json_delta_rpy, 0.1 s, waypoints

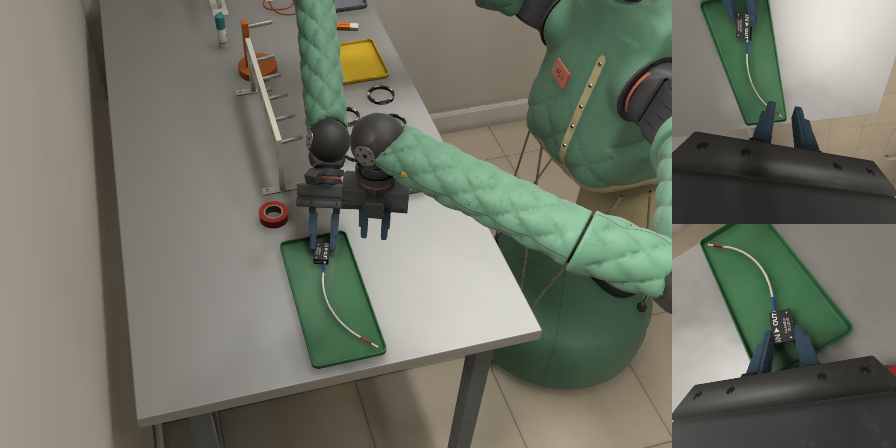R 798 109 820, 33 62 -71, 88 -47 -1, 29. L 758 258 990, 0 0 -100, -86 50 0, 24. Camera 1184 1106 2021, -26 -63 -73, -92 39 -1

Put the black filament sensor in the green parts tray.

{"right": {"position": {"x": -0.5, "y": 0.8, "z": 0.3}, "grip": 0.44}, "left": {"position": {"x": 0.6, "y": -0.5, "z": 0.7}, "rotation": {"roll": 0.1, "pitch": -0.1, "yaw": 0.1}}}
